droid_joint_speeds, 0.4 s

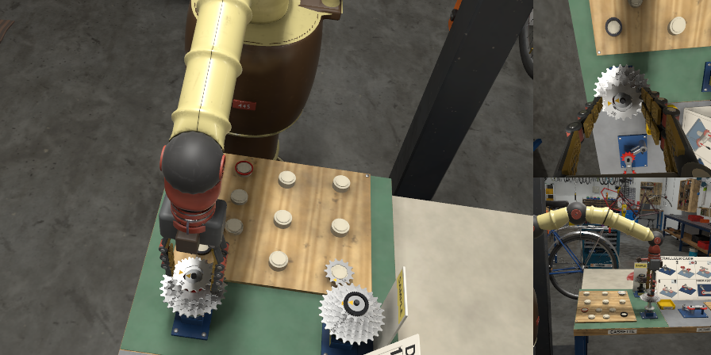R joints 2 49 11 51 0 68 1, 824 -32 161, 0 0 -100, 6 100 0, 66. Torso joints 266. Base. Camera 1315 48 1023, -64 2 -77, -8 99 10

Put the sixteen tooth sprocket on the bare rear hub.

[0.00, 0.02, -0.01, -0.02, 0.00, 0.01, 0.00, 0.55, 0.000, 0.000, 0.000, 0.000]
